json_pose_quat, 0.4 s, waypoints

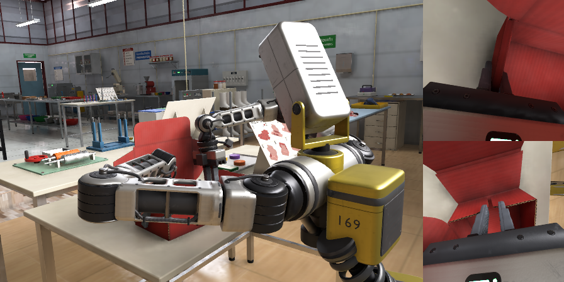R 445 -60 80, -12 1 -99, -99 3 12, 20. L 476 186 27, 41 -1 -91, -3 -100 0, 9. Base. Camera -320 743 432, 68 -71 -18, -73 -68 -3
{"right": {"position": [0.445, -0.060, 0.080], "rotation": [0.039, 0.696, -0.716, -0.047], "gripper": 0.020}, "left": {"position": [0.476, 0.186, 0.027], "rotation": [0.003, 0.978, -0.013, 0.209], "gripper": 0.009}, "base": [0.000, 0.000, 0.000]}

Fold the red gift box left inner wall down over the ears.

{"right": {"position": [0.444, -0.061, 0.069], "rotation": [0.046, 0.697, -0.714, -0.047], "gripper": 0.022}, "left": {"position": [0.477, 0.186, 0.003], "rotation": [0.001, 0.978, -0.011, 0.208], "gripper": 0.007}}
